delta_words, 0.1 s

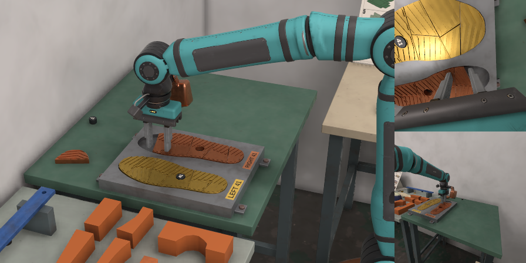R -105 885 1389, 0 100 0, -93 0 35, 38. Camera 930, 0 52 85, 100 1 0

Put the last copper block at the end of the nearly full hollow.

R left 1 up 8 tipaway 0
